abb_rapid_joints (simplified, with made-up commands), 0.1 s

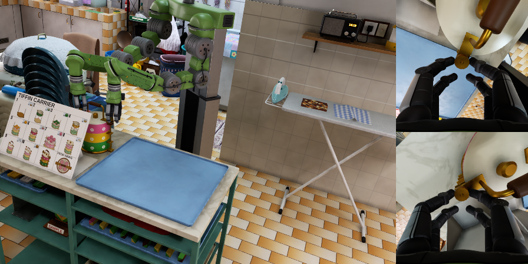R joints -21 58 2 47 128 137 56, 651 23 1005, 0 0 -100, -6 100 0, 24, tips 19 -20 147, 18 20 147, -18 15 146, -18 -15 146. L joints -3 -6 79 42 115 154 170, 529 178 1004, 0 0 -100, -60 -80 0, 25, tips 18 20 147, 18 -21 147, -18 -16 147, -18 17 147. Torso joints 754. Base. Camera 1157 1605 1761, -56 -69 -46, -81 58 11
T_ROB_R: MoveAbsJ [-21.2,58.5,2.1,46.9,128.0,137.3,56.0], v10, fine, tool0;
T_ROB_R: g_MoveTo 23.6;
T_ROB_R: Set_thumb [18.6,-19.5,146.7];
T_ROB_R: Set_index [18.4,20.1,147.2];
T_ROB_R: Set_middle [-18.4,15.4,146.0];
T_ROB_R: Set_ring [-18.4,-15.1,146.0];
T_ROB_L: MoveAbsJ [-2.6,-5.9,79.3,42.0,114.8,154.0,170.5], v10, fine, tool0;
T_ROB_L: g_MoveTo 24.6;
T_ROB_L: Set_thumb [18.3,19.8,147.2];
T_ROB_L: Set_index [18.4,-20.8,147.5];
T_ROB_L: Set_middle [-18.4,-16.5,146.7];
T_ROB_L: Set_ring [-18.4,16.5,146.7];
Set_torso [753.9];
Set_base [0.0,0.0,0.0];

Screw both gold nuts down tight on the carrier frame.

T_ROB_R: MoveAbsJ [-21.1,58.3,2.2,47.1,127.9,137.4,56.1], v10, fine, tool0;
T_ROB_R: g_MoveTo 6.2;
T_ROB_R: Set_thumb [18.6,-5.0,140.7];
T_ROB_R: Set_index [18.4,-1.0,137.6];
T_ROB_R: Set_middle [-18.4,-2.1,137.9];
T_ROB_R: Set_ring [-18.4,2.4,137.8];
T_ROB_L: MoveAbsJ [-2.6,-5.9,79.3,41.9,114.8,154.0,170.2], v10, fine, tool0;
T_ROB_L: g_MoveTo 7.7;
T_ROB_L: Set_thumb [18.3,8.4,142.1];
T_ROB_L: Set_index [18.4,-3.4,139.9];
T_ROB_L: Set_middle [-18.4,-1.1,139.5];
T_ROB_L: Set_ring [-18.4,0.6,139.6];
Set_base [0.1,0.0,0.0];
